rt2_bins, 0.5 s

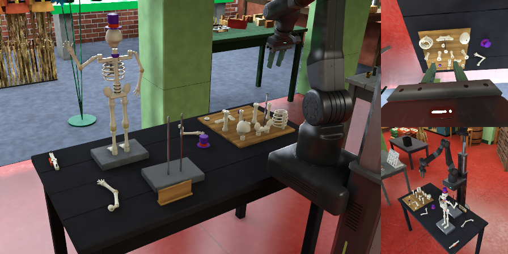R 474 -187 347, 17 0 -99, 1 100 0, 43. Base. Camera -614 1019 814, 73 -52 -44, -57 -82 3

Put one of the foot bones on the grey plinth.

0 128 126 127 129 128 128 155 132 69 126
